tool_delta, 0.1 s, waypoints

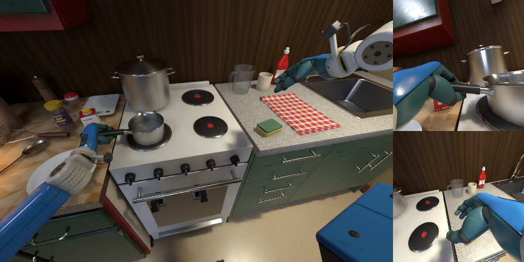R 257 210 457, -63 74 21, 39 7 92, 44, tips 15 17 124, 22 76 126, 4 77 125. L -320 393 444, 24 57 79, 49 62 -61, 0, tips 15 -38 123, 21 -49 125, 5 -45 122. Base. Head -12 41. Camera 455, 0 66 75, 100 0 0

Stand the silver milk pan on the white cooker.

R499499500500500500501t500499500i500500500m500500500 L500500500500501498524t501521501i500479502m500473505 B500500500 E501500
